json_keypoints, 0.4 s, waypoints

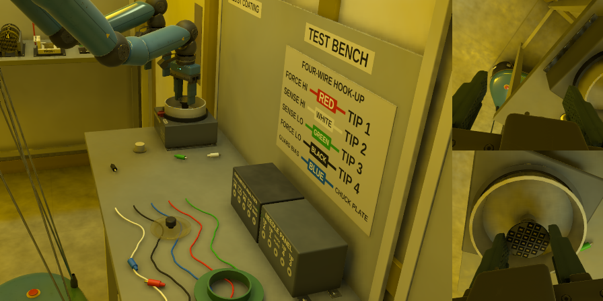R 614 -25 142, 0 0 -100, 22 -98 0, 50. L 606 155 196, 0 0 -100, 17 -98 0, 94. Base. Camera -222 -1378 709, 54 72 -43, 81 -58 5
{"right": {"points": [614.1, -24.8, 262.0, 606.4, 9.1, 141.9, 621.9, -59.4, 142.0]}, "left": {"points": [606.5, 155.0, 316.4, 616.0, 98.5, 196.5, 596.1, 210.8, 196.2]}, "base": [0.0, 0.0, 0.000]}

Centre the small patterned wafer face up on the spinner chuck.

{"right": {"points": [614.0, -25.4, 262.0, 605.5, 15.0, 142.1, 623.0, -65.2, 141.9]}, "left": {"points": [606.0, 154.9, 316.7, 615.6, 98.5, 196.9, 595.7, 210.7, 196.6]}}
